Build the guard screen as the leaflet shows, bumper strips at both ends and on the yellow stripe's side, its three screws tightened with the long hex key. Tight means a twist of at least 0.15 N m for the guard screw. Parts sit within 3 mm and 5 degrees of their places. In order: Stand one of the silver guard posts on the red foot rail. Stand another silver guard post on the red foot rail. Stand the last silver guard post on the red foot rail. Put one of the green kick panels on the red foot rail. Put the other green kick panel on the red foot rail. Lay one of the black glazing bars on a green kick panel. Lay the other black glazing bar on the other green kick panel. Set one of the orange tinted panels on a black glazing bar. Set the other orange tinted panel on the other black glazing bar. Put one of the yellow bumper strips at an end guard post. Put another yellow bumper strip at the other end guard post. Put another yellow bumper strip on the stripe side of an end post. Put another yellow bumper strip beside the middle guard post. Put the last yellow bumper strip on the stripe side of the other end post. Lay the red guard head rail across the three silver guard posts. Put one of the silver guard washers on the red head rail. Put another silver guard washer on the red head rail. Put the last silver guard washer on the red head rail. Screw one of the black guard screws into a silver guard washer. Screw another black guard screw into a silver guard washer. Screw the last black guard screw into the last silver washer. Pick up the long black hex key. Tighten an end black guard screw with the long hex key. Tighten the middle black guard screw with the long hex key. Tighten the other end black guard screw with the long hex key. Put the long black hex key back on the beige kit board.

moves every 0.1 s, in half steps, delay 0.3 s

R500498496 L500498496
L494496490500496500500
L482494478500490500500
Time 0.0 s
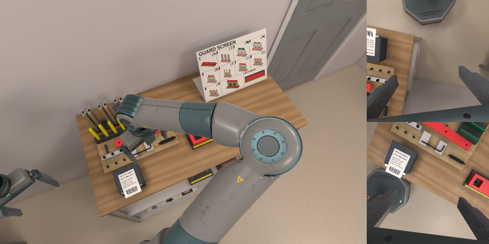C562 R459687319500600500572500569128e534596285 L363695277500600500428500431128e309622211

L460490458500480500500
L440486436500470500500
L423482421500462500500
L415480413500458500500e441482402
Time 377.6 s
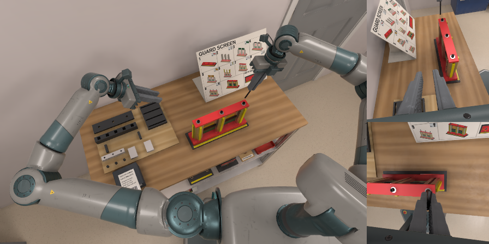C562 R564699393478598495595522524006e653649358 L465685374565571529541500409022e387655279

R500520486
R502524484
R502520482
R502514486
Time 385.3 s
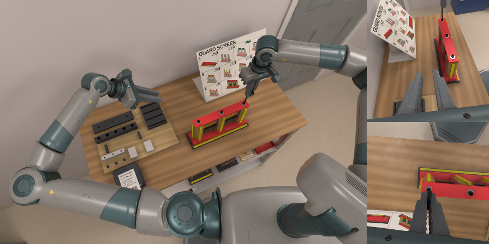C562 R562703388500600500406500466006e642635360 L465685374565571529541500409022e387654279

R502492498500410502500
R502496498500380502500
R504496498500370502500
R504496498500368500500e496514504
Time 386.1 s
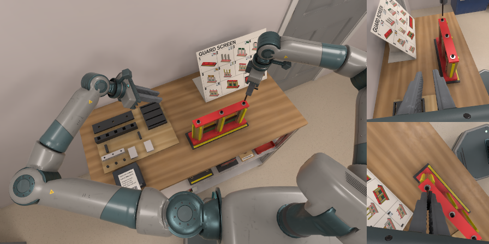C562 R562700388500600500465500406006e642637360 L465685374565571529541500409022e387654278

R502494498500368500500
R502496498500368500500
R500496498500374500500e496510502
R496496496500408502500
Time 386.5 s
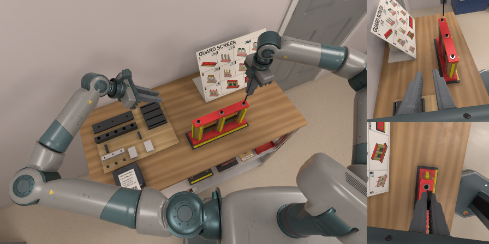C562 R562699388500600500546500411006e642640361 L465685374565571529541500409022e387654278

R488498494500444504500
R474498490500464508500
R462500488500464510500
R454500486500462512500
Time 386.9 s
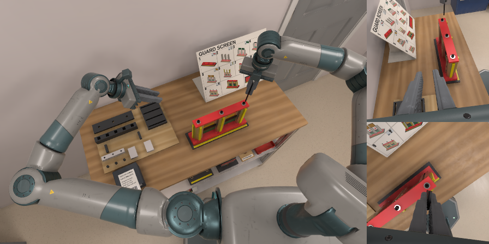C562 R561699388500600500594500467006e642642361 L465685374565571529541500409022e387655278

R452500486498460514500
R452500484498458514500
R452500484498458514500
R452500484500458514500
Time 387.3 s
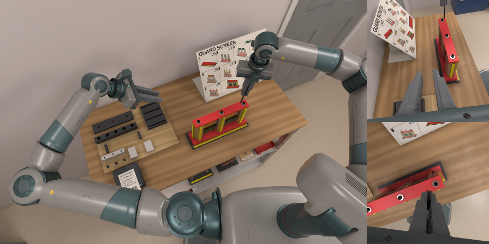C562 R555699386495600499599505491006e639644362 L465685374565571529541500409022e387655278

R452498484500460514500
R452498484500460514500
R454500484498462512500
R464500488498468510500
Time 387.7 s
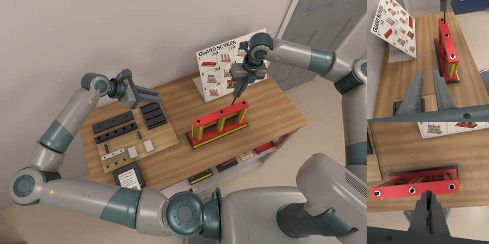C562 R546699384487599496598514517006e635648363 L465685374565571529541500409022e387655279

R474498490500478508500
R488498494500488504500
hold
R502498496
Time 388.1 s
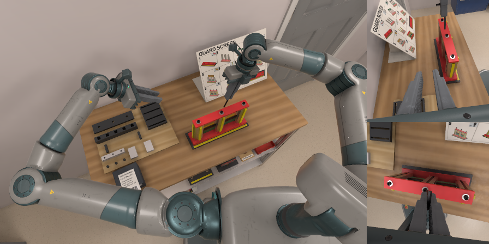C562 R537699382481598491590521539006e630651365 L465685374565571529541500409022e387655279

hold
hold
R502510494
R504520490
R506526486
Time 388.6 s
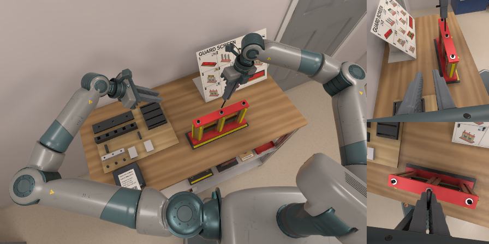C562 R535699381480597490587522544006e629652365 L465685374565571529541500409022e387655279

R508520486
R506514490
R504508494
R502506496
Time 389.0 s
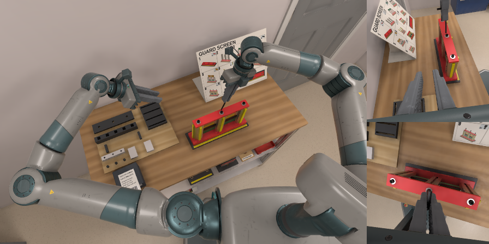C562 R535702380480597490587522544006e629653365 L465685374565571529541500409022e387655279

R502504498
R504502498
R506500500
R508500500
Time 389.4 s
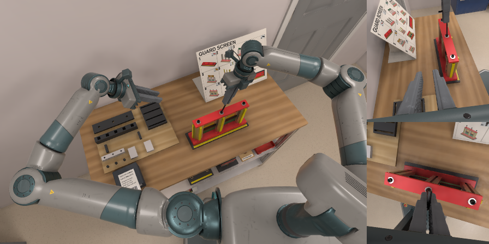C562 R536705379480597490587522544006e630655365 L465685374565571529541500409022e387655279

R508500500502498498500
R502500496508498488500
R494498492514500476500
R488500490518500468500
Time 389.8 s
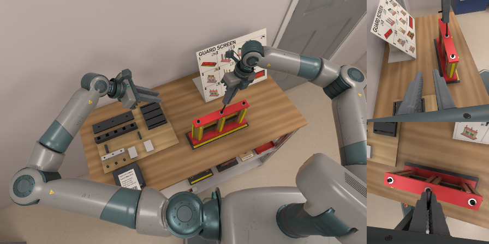C562 R536705379480597490587523544006e631655365 L465685374565571529541500409022e387655279

R486500490516504468500
R492502492510530476500
R500504496504560488500
R506504498502582496500
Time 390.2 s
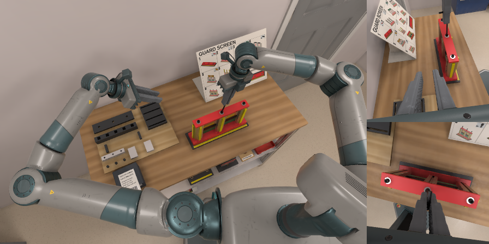C562 R535705379490599496589511545006e624651365 L465685374565571529541500409022e387655279

R508504498500588500500e496492500
R508504498500590500500e496492500
R506504498500590498500e496492500
R506506496500590498500
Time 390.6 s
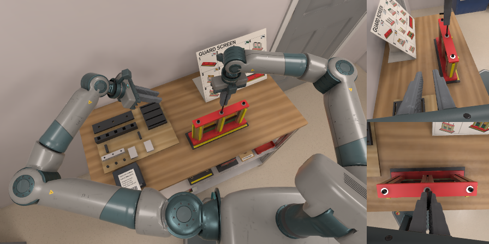C562 R533705378500600500598500517006e618646366 L465685374565571529541500409022e387655279

R506506496500590498500
R506506496500590498500
R506506496500590500500
R506506496500590500500
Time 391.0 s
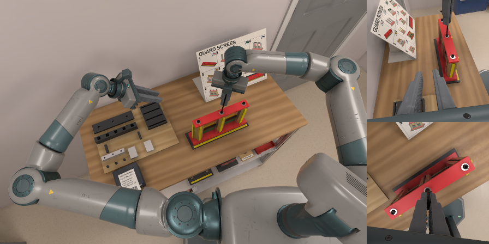C562 R534705378500600500593500463006e618645365 L465685374565571529541500409022e387654279

R506506496500584500500
R504506496500558498500
hold
R504506498502510498500
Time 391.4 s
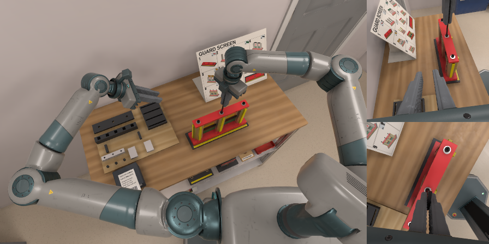C562 R535705377500600500559500419006e619643365 L465685374565571529541500409022e387654279

hold
hold
hold
R504506498500528500500
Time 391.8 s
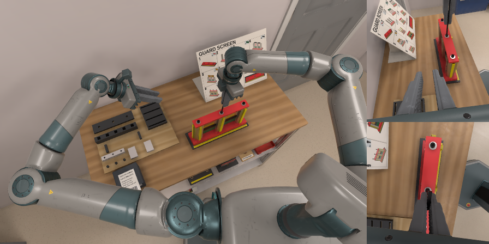C562 R535705377500600500536500407006e619643365 L465685374565571529541500409022e387654279

R504506496500558498500e496490498
R504506494500578498500
R504502494500578498500
R504496496502554500500
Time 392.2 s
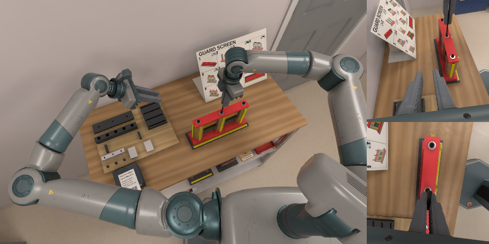C562 R535705377500600500532500405006e619643365 L465685374565571529541500409022e387654279

R504496496502528500500
hold
hold
hold
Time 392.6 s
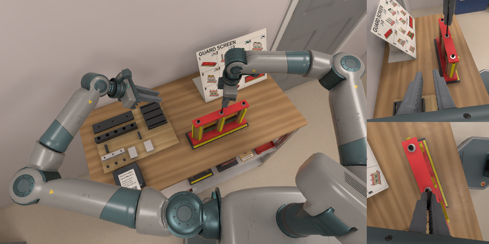C562 R535706377500600500489500401006e619641365 L465685374565571529541500409022e387654279

R504496498500526498500
R504496496500546498500
R504496496500542500500
R504498496500524500500
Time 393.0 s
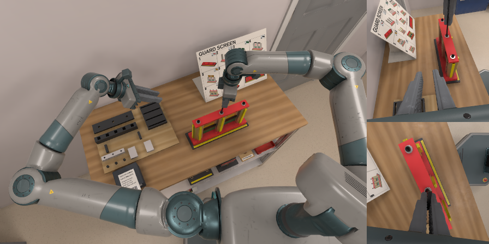C562 R535706376500600500485500401006e619641365 L465685374565571529541500409022e387654279

hold
hold
hold
R502496498500526498500
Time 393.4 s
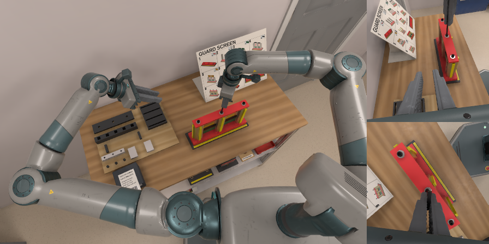C562 R535706376500600500465500406006e619640365 L465685374565571529541500409022e387654279

R502496496500544498500
R502496496500542498500
hold
hold
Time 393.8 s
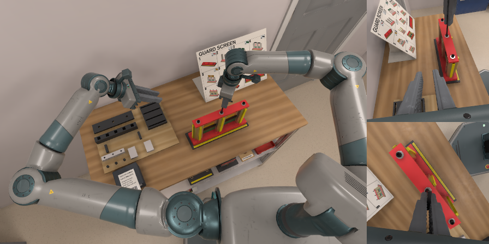C562 R535706376500600500461500408006e619640365 L465685374565571529541500409022e387654279

hold
hold
R504496498500486500500
R504496500500472500500
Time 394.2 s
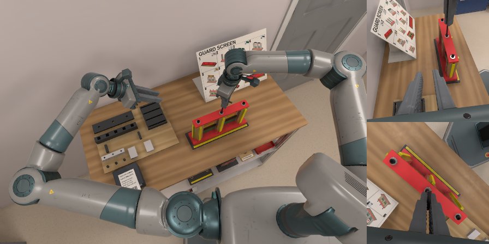C562 R535706376500600499446500416006e619639365 L465685374565571529541500409022e387654279

R504492500500472500500
R504490498
R504486498
R502482498
